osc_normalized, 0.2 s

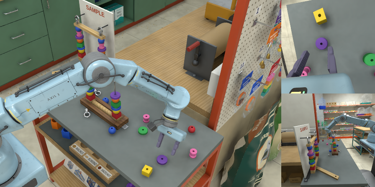R 551 -319 61, -49 -6 -87, -12 99 -1, 54. Camera -66 -765 963, 57 51 -65, 68 -73 2

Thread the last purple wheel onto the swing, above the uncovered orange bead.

[-0.037, 0.000, -0.107, 0.000, 0.000, 0.000, -0.49]
